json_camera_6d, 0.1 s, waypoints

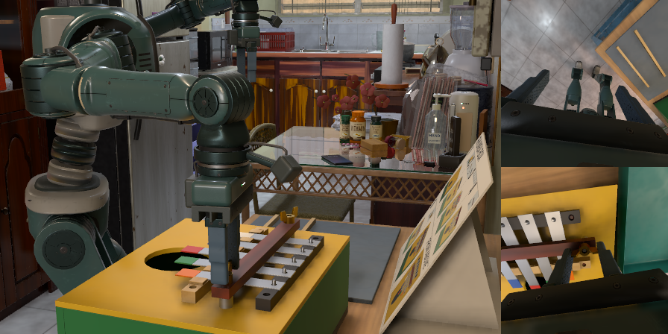R -31 123 830, 1 98 22, -24 21 -95, 40. L -10 -231 1685, 1 97 22, 22 21 -95, 110. Base. Camera 498, -1 -97 -22
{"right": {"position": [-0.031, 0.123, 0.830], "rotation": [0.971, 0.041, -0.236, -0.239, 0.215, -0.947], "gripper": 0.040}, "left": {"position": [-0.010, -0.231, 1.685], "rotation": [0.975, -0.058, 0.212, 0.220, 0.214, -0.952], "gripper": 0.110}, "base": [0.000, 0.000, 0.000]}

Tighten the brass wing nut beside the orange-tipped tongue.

{"right": {"position": [-0.032, 0.123, 0.831], "rotation": [0.865, 0.103, -0.491, -0.502, 0.202, -0.841], "gripper": 0.030}, "left": {"position": [-0.010, -0.231, 1.685], "rotation": [0.975, -0.058, 0.212, 0.220, 0.214, -0.952], "gripper": 0.110}, "base": [0.000, 0.000, 0.001]}
